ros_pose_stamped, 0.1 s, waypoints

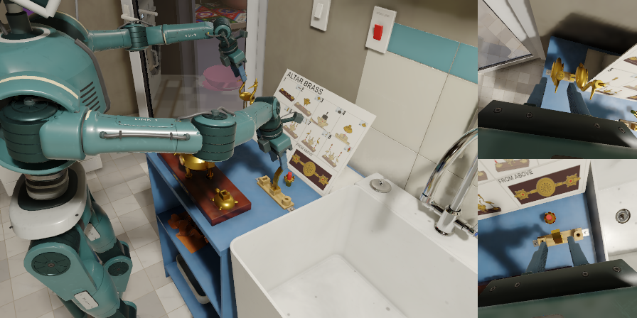R 615 -37 133, 29 7 -95, 25 -97 0, 40. L 638 422 218, 37 10 -92, 26 -97 0, 40. Base. Camera 216 -840 786, 26 77 -59, 95 -31 2
right_pose: {position: {x: 0.6154, y: -0.0375, z: 0.1334}, orientation: {x: -0.981, y: -0.123, z: -0.152, w: 0.017}}
right_gripper: {position: 0.0396}
left_pose: {position: {x: 0.6383, y: 0.4217, z: 0.2179}, orientation: {x: -0.972, y: -0.127, z: -0.196, w: 0.027}}
left_gripper: {position: 0.0404}
base: {forward: 0.0000, left: 0.0000, turn_left: 0.000}

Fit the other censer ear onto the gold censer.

right_pose: {position: {x: 0.6154, y: -0.0375, z: 0.1294}, orientation: {x: -0.980, y: -0.121, z: -0.156, w: 0.018}}
left_pose: {position: {x: 0.6382, y: 0.4222, z: 0.2174}, orientation: {x: -0.973, y: -0.120, z: -0.198, w: 0.026}}
base: {forward: 0.0003, left: 0.0002, turn_left: -0.001}
